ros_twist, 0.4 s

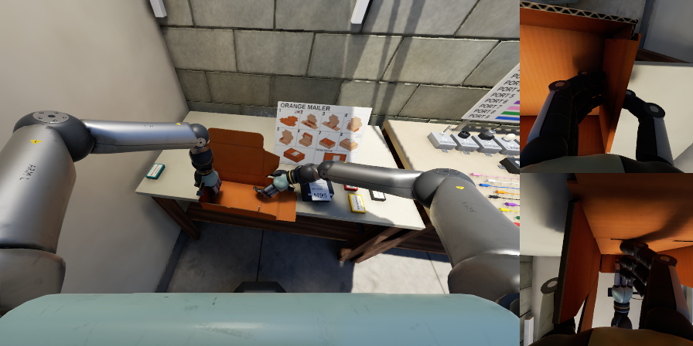R 577 0 838, 13 83 -54, -99 10 -8, 41, tips 0 -30 145, 23 28 146, 0 28 147, -23 28 146. L 546 225 835, 0 10 -99, 14 98 10, 10, tips 0 17 143, 23 -11 144, 0 -10 146, -23 -11 146. Base. Head 0 52. Camera 130 0 1494, 62 0 -79, 0 -100 0

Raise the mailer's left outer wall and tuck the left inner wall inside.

right_twist: {linear: {x: 0.000, y: 0.001, z: 0.000}, angular: {x: 0.00, y: 0.00, z: 0.00}}
right_gripper: {position: 0.038}
right_thumb: {thumb_x: 0.000, thumb_y: 0.000, thumb_z: 0.000}
right_index: {index_x: 0.000, index_y: 0.000, index_z: 0.003}
right_middle: {middle_x: 0.000, middle_y: 0.000, middle_z: 0.000}
right_ring: {ring_x: 0.000, ring_y: 0.000, ring_z: 0.000}
left_twist: {linear: {x: 0.000, y: 0.005, z: 0.003}, angular: {x: 0.00, y: 0.00, z: 0.00}}
left_gripper: {position: 0.000}
left_thumb: {thumb_x: 0.000, thumb_y: -0.002, thumb_z: 0.000}
left_index: {index_x: 0.000, index_y: 0.009, index_z: -0.001}
left_middle: {middle_x: 0.000, middle_y: 0.007, middle_z: -0.001}
left_ring: {ring_x: 0.000, ring_y: 0.007, ring_z: 0.000}
cmd_vel: {linear: {x: 0.000, y: 0.000}, angular: {z: 0.000}}
head: {pan: 0.00, tilt: 0.00}
